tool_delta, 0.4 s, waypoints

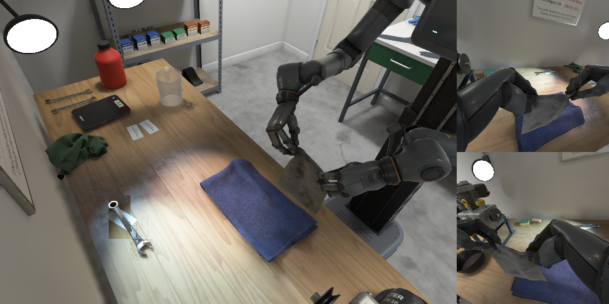R 201 560 564, 42 70 -58, -81 1 -58, 0, tips 13 41 123, 24 52 125, 6 52 125, -13 47 121. L 267 562 471, -41 71 57, 82 1 58, 0, tips 15 -48 120, 24 -55 125, 6 -57 125, -13 -50 121. Base. Camera 829, 2 71 70, 100 -3 0

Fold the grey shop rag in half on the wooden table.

R489497500500500500500t509536481i498475487m500488493r500500500 L495503506500500500500t506477487i498521490m500511494r500500500
